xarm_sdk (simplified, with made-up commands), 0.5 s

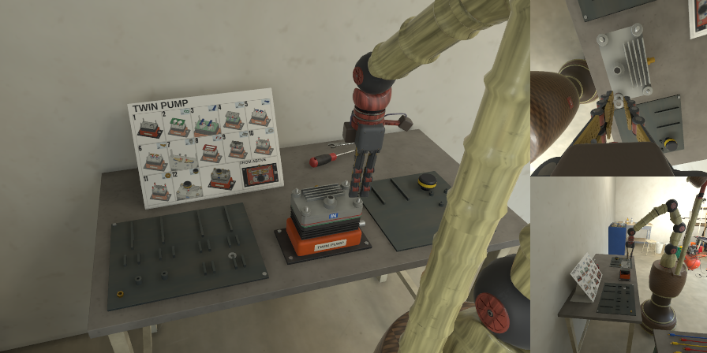R 460 83 995, 0 -1 -100, 99 -10 1, 20. Base. Camera -275 417 1582, 80 -12 -59, -15 -99 0
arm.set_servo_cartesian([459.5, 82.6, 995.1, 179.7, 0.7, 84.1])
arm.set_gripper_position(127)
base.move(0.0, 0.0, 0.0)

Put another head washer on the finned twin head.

arm.set_servo_cartesian([459.0, 84.9, 986.5, 179.7, 0.3, 84.6])
arm.set_gripper_position(91)
base.move(0.1, 0.0, 0.0)
